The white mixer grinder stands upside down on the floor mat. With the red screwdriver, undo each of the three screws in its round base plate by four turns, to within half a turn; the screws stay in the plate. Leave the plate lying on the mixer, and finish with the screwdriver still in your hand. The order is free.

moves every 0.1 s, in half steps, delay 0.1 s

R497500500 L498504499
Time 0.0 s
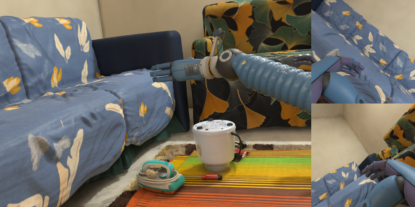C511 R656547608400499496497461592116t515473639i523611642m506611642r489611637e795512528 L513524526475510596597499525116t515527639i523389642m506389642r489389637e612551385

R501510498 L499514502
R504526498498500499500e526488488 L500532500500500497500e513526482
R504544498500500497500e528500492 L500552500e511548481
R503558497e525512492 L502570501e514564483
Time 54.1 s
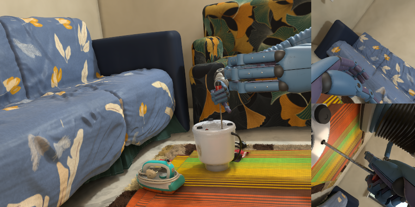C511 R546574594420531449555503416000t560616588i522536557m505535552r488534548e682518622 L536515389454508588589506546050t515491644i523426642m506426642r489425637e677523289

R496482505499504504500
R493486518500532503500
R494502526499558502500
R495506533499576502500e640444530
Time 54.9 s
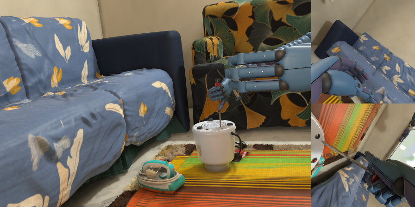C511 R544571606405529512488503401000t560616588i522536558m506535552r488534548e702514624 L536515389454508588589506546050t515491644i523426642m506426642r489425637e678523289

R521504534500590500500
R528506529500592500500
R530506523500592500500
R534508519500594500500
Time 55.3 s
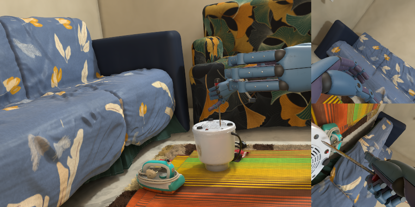C511 R550571615431530566431503427000t560616588i522536558m506535552r488534548e713524617 L536515389454508588589506546050t515491644i523426642m506426642r489425637e677523289

R537506516502596501500
R540506508502596501500
R540506500501596498500e446616375
R539506494501596498500e422598378
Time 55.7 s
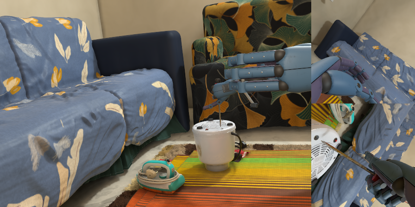C511 R561571619486530594401502485000t560616588i522536558m506535552r488534548e710552593 L536515389454508588589506546050t515491644i523426642m506426642r489425637e677523289

R536506486501598498500e400584377
R534504479502602501500e379566380 L499504502
R529506472500606500500e364546391
R523506467501606498500e358522410
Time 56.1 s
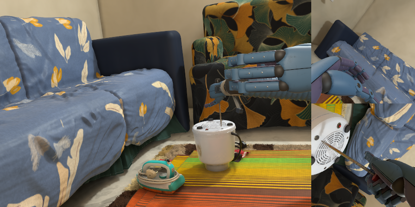C511 R572571616550530581415502552000t560616588i522536558m506535552r488534548e687571567 L536515389454508588589506546050t515491644i523426642m506426642r489425637e677523289

R514504465501592498500e376510420
R508504470500574500500e404502434
R501506480498546499500e444500458
R495504493498520499500
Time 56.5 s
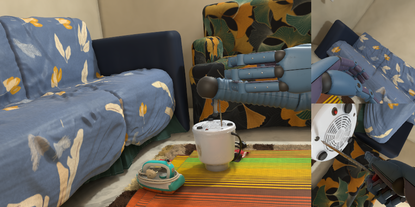C511 R578571607587530538459503591000t560616588i522536558m506535552r488534548e659574549 L536515389454508588589506546050t515491644i523426642m506426642r489425637e678523289

hold
R497504503
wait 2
R499508502
R502514501499500502500 L499504502
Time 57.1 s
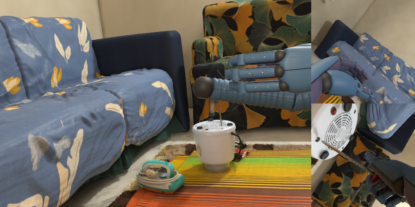C511 R578571606589530534463503593000t560616588i522536558m506535552r488534548e655574546 L536515389454508588589506546050t515491644i523426642m506426642r489425637e678523289

R500518503 L499504502
R497518503
R497516503
R499514502
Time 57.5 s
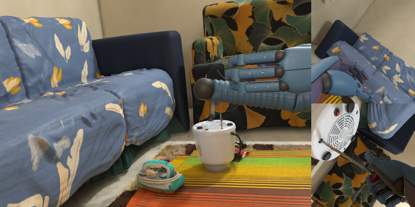C511 R578573606589531534463504593000t560616588i522536558m506535552r488534548e655574545 L536515389454508588589506546050t515491644i523426642m506426642r489425637e678523289

R499518502
R499522502498498499500
R498520509500482497500
R494520516501462496500
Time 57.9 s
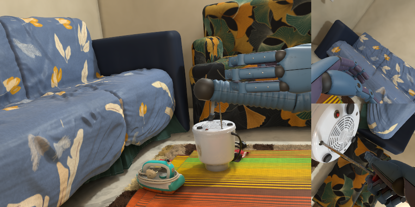C511 R578574606588533535462503593000t560616588i522536558m505535552r488534548e656574545 L536515389454508588589506546050t515491644i523426642m506426642r489425637e678523289

R490520523502440494500e605522516 L497502503
R485518530504424493500r500502498e630518524
R482518530505416491500
R478516526508414491500
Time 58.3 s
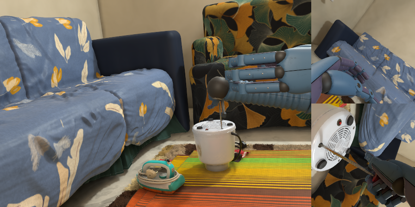C511 R574574612567535565430502571000t560616588i522536558m505535552r488534547e671577547 L536515389454508588589506546050t515491644i523426642m506426642r489425637e678523289

R473518522507414492500
R469518518508414494500e644444624
R467518511507414495500e634422639
R466518505508414497500e625402646
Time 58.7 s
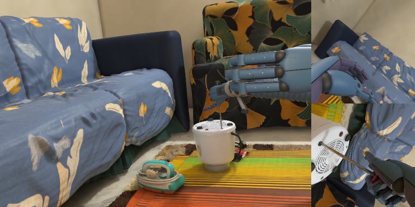C511 R566574618518533593402502518000t560616588i522536557m505535551r488534547e697572565 L536515389454508588589506546050t515491644i523426642m506426642r489425637e677523289

R466518500507414498500
R466520497507412498500
R465520491507412501500
R468520485506414502500
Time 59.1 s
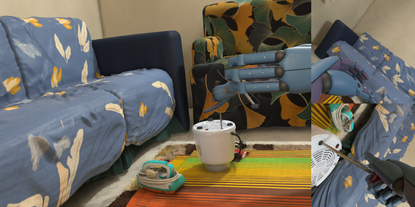C511 R556574618462533586409503459000t560616588i522536557m505535551r488534547e714551594 L536515389454508588589506546050t515491644i523426642m506426642r489425637e677523289

R473520482504418501500
R476520482506422502500 L497504500
R477518478505422504500e490392567
R478520471505416504500e482424545
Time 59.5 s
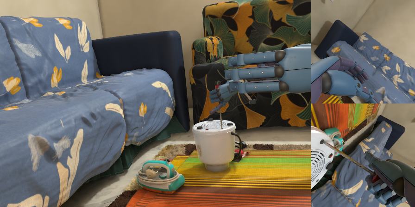C511 R548574613421532552446503416000t560616588i522536557m505535551r488534547e712521619 L536515389454508588589506546050t515491644i523426642m506426642r489425637e677523289

R483520464503412503500e475454526
R492520464502412504500
R497520466502412504500
R500520466502414504500
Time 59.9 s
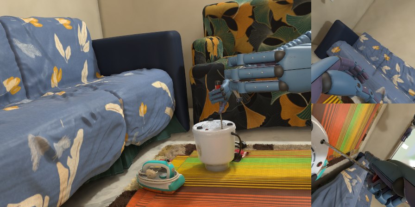C511 R544574604405532499502503400000t560616588i522536557m505535551r488533547e699512625 L536515389454508588589506546050t515491644i523426642m506426642r489425637e677523289

R503520471500424503500 L499504502
R507520477499438504500
R505508485499458504500
R501492493
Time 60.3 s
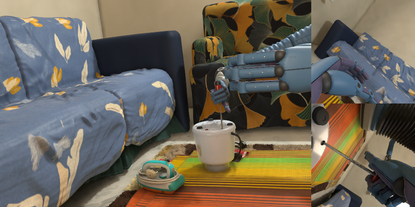C511 R546574595419533451553503415000t560616588i522537558m505535552r488533547e681516624 L536515389454508588589506546050t515491644i523426642m506426642r489425637e678523289

R496486505500508506500
R491488516500536506500
R494502526500560503500e622446533
R495506533499576502500
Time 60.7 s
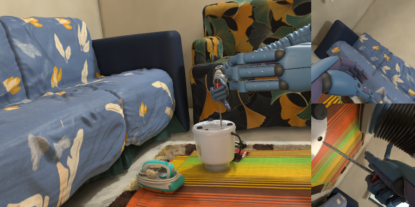C511 R545571595417532454550505413000t560616588i522537558m506535552r488533547e683515624 L536515389454508588589506546050t515491644i523426642m506426642r489425637e678523289

R499506538499586502500
R506504539499590502500
R512506539499592502500
R517506533500588500500 L497506500
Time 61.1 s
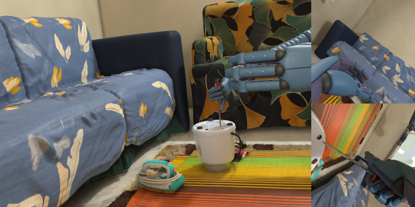C511 R544571605405531507494504400000t560616588i522537558m506535552r488533547e702512626 L536515389454508588589506546050t515491644i523426642m506426642r489425637e678523289

R519506530500586500500
R525504526502588501500
R532508524500592500500
R537508521500596500500
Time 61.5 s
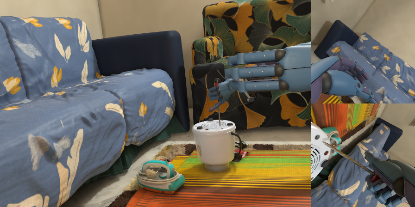C511 R548571614427531561437504423000t560616588i522537558m506535552r488533547e713523618 L536515389454508588589506546050t515491644i523426642m506426642r489425637e678523289

R539506515502598501500
R542508507503598500500
R541506498501598498500e442614377
R541506493500598500500e420598379
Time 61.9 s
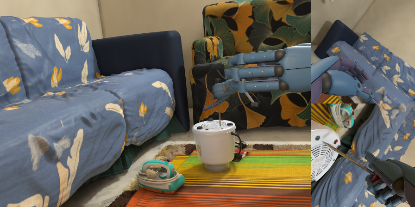C511 R559571619481531593402504479000t560616588i522537558m506535552r488533547e709552594 L536515389454508588589506546050t515491644i523426642m506426642r489425637e677523289

R536504486502602501500e396584379
R535506477501604498500e376566383 L499506502
R529504469501606498500e364542397
R523504464501604498500
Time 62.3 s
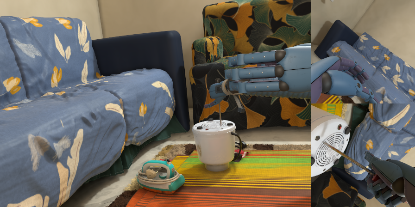C511 R572571617546531583412504547000t560616588i522537558m506535552r488533547e686570568 L536515389454508588589506546050t515491644i523426642m506426642r489425637e678523289

R513504464500590500500e383512413
R506506471500570500500e409510412
R502506483501540498500e452508443
R497506495501516498500
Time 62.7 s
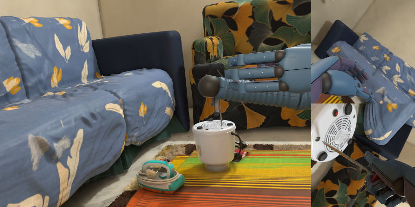C511 R578571607586532540457504590000t560616588i522537558m506535552r488533547e659574548 L536515389454508588589506546050t515491644i523426642m506426642r489425637e678523289

hold
hold
hold
hold
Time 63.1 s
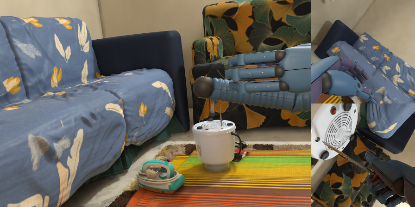C511 R578571606589531534463503593000t560616588i522537558m506535552r488533547e655574545 L536515389454508588589506546050t515491644i523426642m506426642r489425637e678523289

R497508500497500500500
R498512499494500500500
R498516499
R497518500
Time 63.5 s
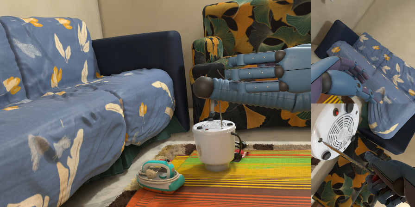C511 R578572606589532533463505593000t560616588i522537558m506535552r488533547e655574544 L536515389454508588589506546050t515491644i523426642m506426642r489425637e678523289

R496516502
R497514503
R499516502
R497518503500496500500
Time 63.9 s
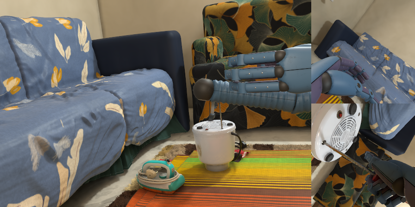C511 R578574606589532533463505593000t560616588i522537558m506535552r488533547e655574544 L536515389454508588589506546050t515491644i523426642m506426642r489425637e678523289

R495518509500480500500
R494516516500462497500
R492516525501440496500
R487516531502424494500
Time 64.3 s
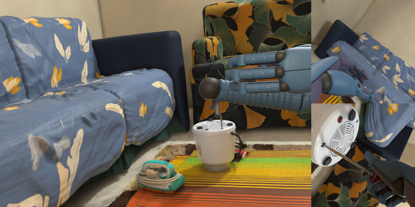C511 R576575609580534549446504584000t560616588i522536558m505535552r488533547e660576545 L536515389454508588589506546050t515491644i523426642m506426642r489425637e678523289

R481514528502416494500e645494582
R476514525502414494500e648476598
R472516521504414495500e646458609
R469516518505414497500e640440620
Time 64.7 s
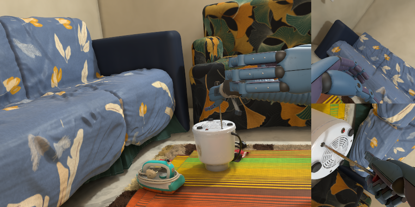C511 R570575616539534586408505540000t560616588i522536558m505535552r488533547e685575558 L536515389454508588589506546050t515491644i523426642m506426642r489425637e678523289

R468516512505414497500e632420632
R466516505504414498500e622400641
R466516500504414498500
R466516497506412500500
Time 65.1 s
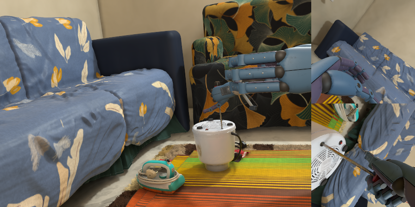C511 R560575618483534593402505481000t560616588i522536557m505535551r488534547e707561582 L536515389454508588589506546050t515491644i523426642m506426642r489425637e678523289

R467516490504412501500
R469516487502414501500
R475518486502424501500 L497504500
R480518486503436503500
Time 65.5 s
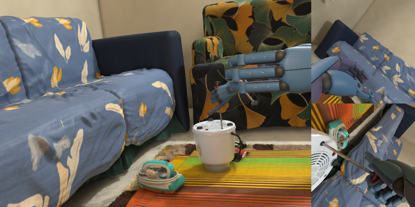C511 R550575615434534567430505429000t560616588i522536557m505535551r488533547e714534610 L536515389454508588589506546050t515491644i523426642m506426642r489425637e678523289

R482516482503440503500
R483516480502438504500e494410550
R483516477502434504500e494438532
R487516473500430503500e492462519
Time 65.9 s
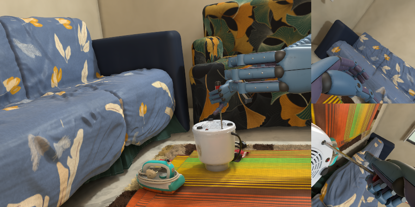C511 R546575609412533534466505406000t560616588i522536558m505535551r488533547e707512625 L536515389454508588589506546050t515491644i523426642m506426642r489425637e677523289

R489518470500422503500
R495518469500416503500
R500518466500414503500
R503518469499420504500
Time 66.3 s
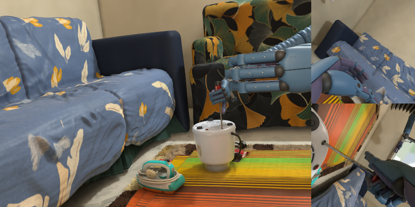C511 R544575600408534482521505402000t560616588i522536558m505535552r488533547e695510627 L536515389454508588589506546050t515491644i523426642m506426642r489425637e678523289

R505516475499434504500
R506510484499452504500 L499504502
R501494493499476504500
R497484503499500504500
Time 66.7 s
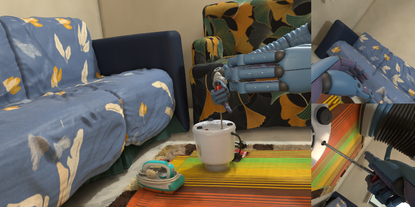C511 R546574593423533446558505419000t560616588i522536558m505535552r488533547e678513625 L536515389454508588589506546050t515491644i523426642m506426642r489425637e678523289

R494484513500528503500 L499502502
R493498523499552502500
R495506530499572502500
R497506537499584502500e634444525 L497506500
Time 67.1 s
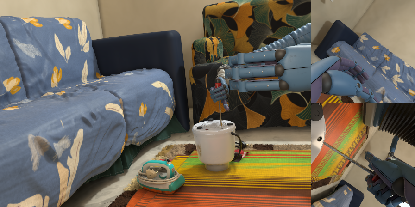C511 R544572597411532467537505407000t560616588i522536558m506535552r488533547e685512626 L536515389454508588589506546050t515491644i523426642m506426642r489425637e678523289

R503504539500590500500
R509504539500590500500
R515506534502586501500 L497506500
R519506530502580501500
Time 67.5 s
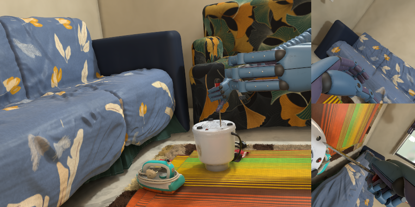C511 R545571608409532525475505403000t560616588i522536558m506535552r488533547e703509627 L536515389454508588589506546050t515491644i523426642m506426642r489425637e678523289

R519506527500578500500
R525506524500582500500
R530506520500588500500
R535506517500594500500
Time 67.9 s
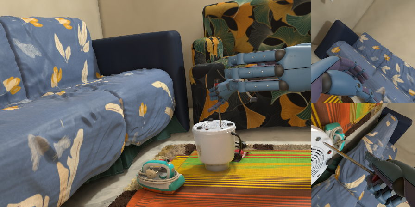C511 R551572615437532570427505432000t560616588i522536558m506535552r488533547e712524617 L536515389454508588589506546050t515491644i523426642m506426642r489425637e678523289

R539506513502596501500
R540506505503598500500e464618388
R541506498501598498500
R538504490501598498500
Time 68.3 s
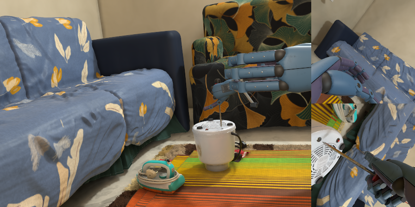C511 R562571619494532594400505492000t560616588i522536558m506535552r488533547e707552594 L536515389454508588589506546050t515491644i523426642m506426642r489425637e677523289

R537508482501602498500e393582382 L499506502
R532506475501606498500e375560393
R527504468501606498500e366538404
R520504464501600498500e374522416
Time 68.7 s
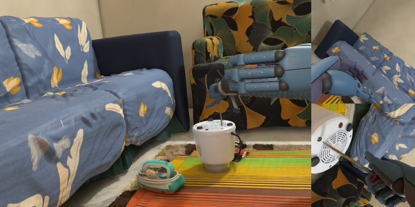C511 R574572614558533575420505560000t560616588i522536558m506535552r488533547e683569570 L536515389454508588589506546050t515491644i523426642m506426642r489425637e678523289

R510504467501582498500e397514417
R504506474501560498500e422516404
R499504486500534500500e459512431
Re495508475
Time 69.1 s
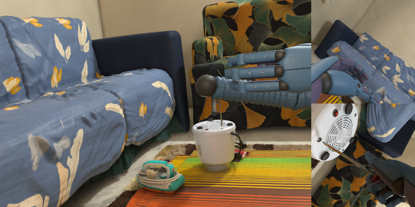C511 R578571606588532536461506592000t560616588i522536558m506535552r488533547e658573549 L536515389454508588589506546050t515491644i523426642m506426642r489425637e678523289

hold
R497506500501500498500
hold
hold
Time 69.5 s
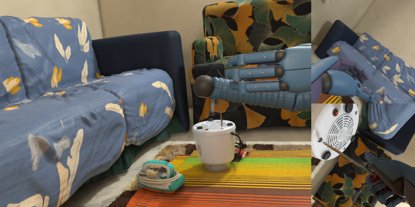C511 R578572605589532534463505593000t560616588i522536558m506535552r488533547e655574545 L536515389454508588589506546050t515491644i523426642m506426642r489425637e678523289

R497512503
R497520503
R496520502 L499504502
R496516502499500502500
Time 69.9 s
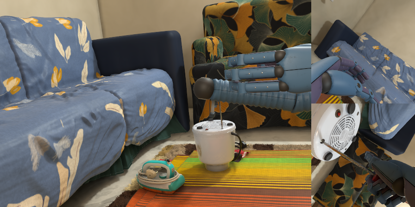C511 R578574606589532534463505593000t560616588i522536558m506535552r488533547e655574545 L536515389454508588589506546050t515491644i523426642m506426642r489425637e678523289

R497516503
R497518503500496500500
R496518507498482499500
R494516516500462497500
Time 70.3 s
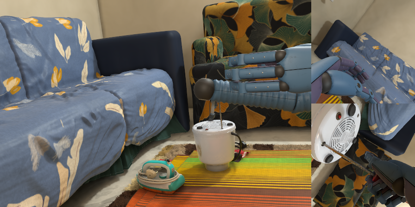C511 R577575606587533536461505592000t560616588i522536558m505535552r488533547e655574544 L536515389454508588589506546050t515491644i523426642m506426642r489425637e678523289

R492516525501440496500e607518529
R485516530501424496500e631512544 L497502503
R481514528502416494500
R478514526504414495500
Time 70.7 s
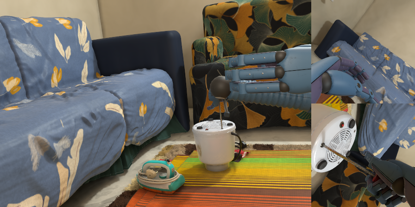C511 R574575613563535569425505566000t560616588i522536558m505535552r488533547e671577548 L536515389454508588589506546050t515491644i523426642m506426642r489425637e678523289

R472514521504414495500
R470514517504414495500e640442622
R467514511505414497500e633420637
R466516505504414498500e623400645
